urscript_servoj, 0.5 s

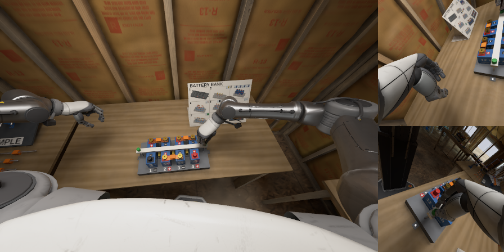R joints 62 46 -81 115 98 -54 -56, 453 -51 153, 1 0 -100, -59 81 0, 4, tips 17 41 135, 25 62 135, 6 61 135, -11 44 71. L joints 50 110 -85 126 90 -15 -5, 453 498 263, -1 0 -100, -86 51 0, 30, tips 15 -27 134, 26 -73 136, 7 -73 135, -11 -44 71. Torso joints 924. Base. Head 5 55. Camera 127 9 762, 57 5 -82, 9 -100 0
servoj([1.0817, 0.8019, -1.4077, 2.0086, 1.7091, -0.9400, -0.9726]) # right
rq_move(246) # right
set_thumb([0.017, 0.041, 0.135]) # right
set_index([0.025, 0.062, 0.135]) # right
set_middle([0.006, 0.061, 0.135]) # right
set_ring([-0.011, 0.044, 0.071]) # right
servoj([0.8672, 1.9283, -1.4776, 2.2067, 1.5789, -0.2547, -0.0873]) # left
rq_move(181) # left
set_thumb([0.015, -0.027, 0.134]) # left
set_index([0.026, -0.073, 0.136]) # left
set_middle([0.007, -0.073, 0.135]) # left
set_ring([-0.011, -0.044, 0.071]) # left
set_torso([0.924])
set_base([0.000, 0.000, 0.0000])
set_head([0.0929, 0.9614])

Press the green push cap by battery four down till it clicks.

servoj([1.0688, 0.7922, -1.4142, 1.9922, 1.6994, -0.9351, -0.9843]) # right
rq_move(255) # right
set_thumb([0.020, 0.063, 0.128]) # right
set_index([0.024, 0.049, 0.133]) # right
set_middle([0.006, 0.049, 0.131]) # right
set_ring([-0.011, 0.044, 0.069]) # right
servoj([0.8674, 1.9277, -1.4775, 2.2060, 1.5798, -0.2552, -0.0880]) # left
rq_move(182) # left
set_index([0.026, -0.074, 0.135]) # left
set_ring([-0.011, -0.043, 0.072]) # left
set_base([0.000, 0.000, -0.0004])
set_head([0.0949, 0.9615])
